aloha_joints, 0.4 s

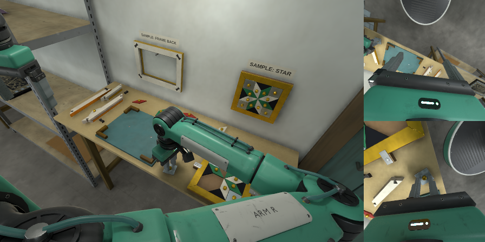R joints 62 62 -78 126 72 -87 3, 438 -274 770, 0 0 -100, -87 50 0, 22. L joints 112 27 -81 126 -63 94 -79, 356 49 1059, 0 0 -100, 0 100 0, 110. Torso joints 536. Camera 83 -368 1325, 72 12 -68, 20 -98 4
[1.953, 0.472, -1.405, 2.198, -1.096, 1.636, -1.371, 1.00, 1.085, 1.082, -1.366, 2.205, 1.254, -1.525, 0.055, 0.20, 0.536]

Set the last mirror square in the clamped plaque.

[1.953, 0.472, -1.405, 2.198, -1.096, 1.636, -1.371, 1.00, 1.067, 1.079, -1.375, 2.197, 1.232, -1.508, 0.050, 0.20, 0.537]
